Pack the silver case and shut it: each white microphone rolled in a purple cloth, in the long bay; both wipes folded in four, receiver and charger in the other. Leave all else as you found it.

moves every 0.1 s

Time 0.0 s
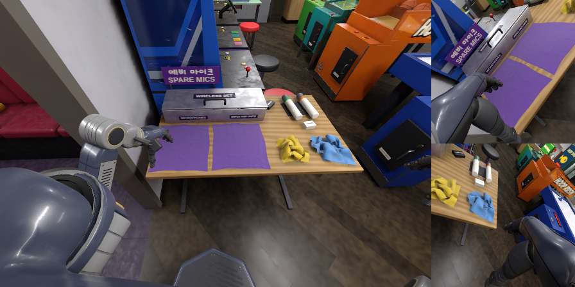C550 R644606304500600500534500594096t515488623i521606624m504606625r487607622l472604602e606611238 L453617340500600500466500406096t515512623i521394624m504394625r487393622l472396602e416621270 E520550

R499499499 L499500499
B503499503
B511495509
B521490518
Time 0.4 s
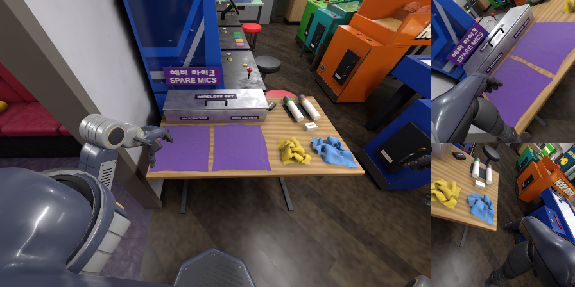C550 R645605305500600500534500594096t515488623i521606624m504606625r487607622l472604602e607611238 L454617340500600500466500406096t515512623i521394624m504394625r487393622l472396602e417621271 E520550

B532486527
B541482534
B548479540
R501501501 B553477545
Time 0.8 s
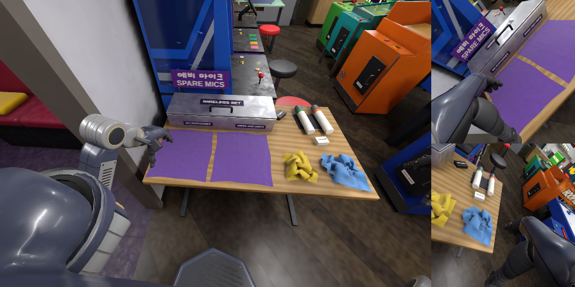C550 R644606304500600500534500594096t515488623i521606624m504606625r487607622l472604602e604611234 L453617340500600500466500406096t515512623i521394624m504394625r487393622l472396602e415621270 E520550

B557477547
B557477547
B555477546
B551478544
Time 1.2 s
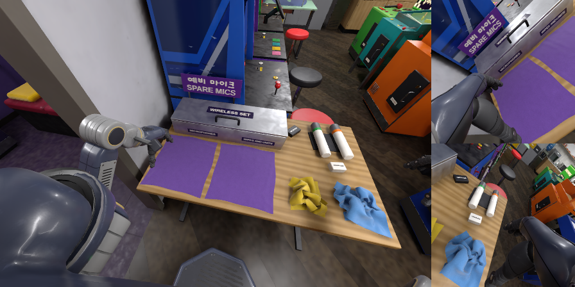C550 R644607304500600500534501594096t515488623i521606624m504606625r487607622l472604602e606611238 L453617340500600500466500406096t515512623i521394624m504394625r487393622l472396602e416621270 E520550

B546481539
B538484532
B529487524
B519491516
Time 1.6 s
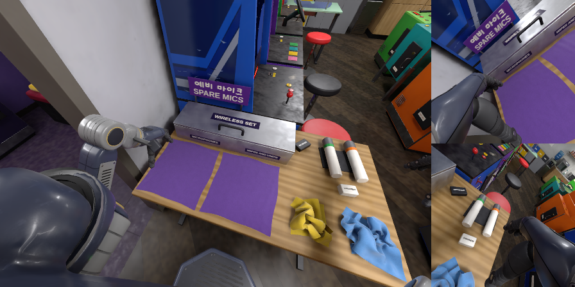C550 R644607303500600499534501594096t515488623i521606624m504606625r487607622l472604602e605611235 L453617339500600500466500406096t515512623i521394624m504394625r487393622l472396602e415621268 E520550

hold
hold
hold
hold
